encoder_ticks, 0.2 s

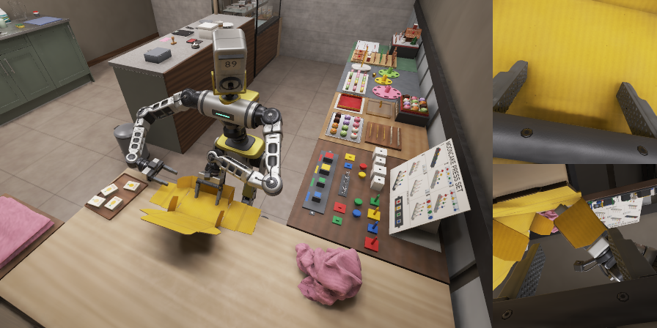R joints 36 61 -56 95 145 -65 81, 377 -156 906, -11 96 -25, -99 -12 0, 70. L joints 58 25 -85 125 27 -103 94, 383 53 868, 55 3 -84, 6 -100 0, 100. Torso joints 402. Base. Camera 943 540 1780, -65 -32 -69, -45 89 0
2453,2747,1405,3126,3703,1304,2970,70,2706,2337,1077,3473,2358,881,3113,100,402,0,0,2048

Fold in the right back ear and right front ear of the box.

2375,2819,1401,3256,3721,1384,2931,70,2695,2336,1067,3449,2364,908,3105,100,401,0,0,2048
